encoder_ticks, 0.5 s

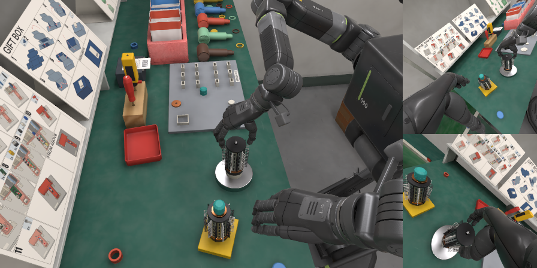R joints 119 15 -106 103 -103 79 -84, 475 1 168, 0 -1 -100, 99 -12 0, 60, tips 16 9 125, 24 85 126, 6 84 126, -10 42 57, -22 41 52. L joints 95 57 -47 79 101 -101 -5, 467 339 333, -11 -15 -98, -80 60 0, 96, tips 15 12 123, 21 -106 124, 4 -106 125, -13 -107 122, -28 -104 102. Torso joints 321. Base. Camera 654 557 840, -10 -67 -74, -98 18 -3
3400,2220,840,3217,876,2946,1093,60,16,9,125,24,85,126,6,84,126,-10,42,57,-22,41,52,3132,2700,1515,2950,3196,897,1995,96,15,12,123,21,-106,124,4,-106,125,-13,-107,122,-28,-104,102,321,0,0,2048

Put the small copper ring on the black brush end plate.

3423,2223,860,3201,907,2965,1065,51,15,16,125,24,78,126,6,80,125,-10,40,66,-21,39,59,3132,2700,1515,2950,3197,896,1995,96,15,12,123,21,-106,124,4,-106,125,-13,-107,122,-28,-104,102,321,0,0,2048
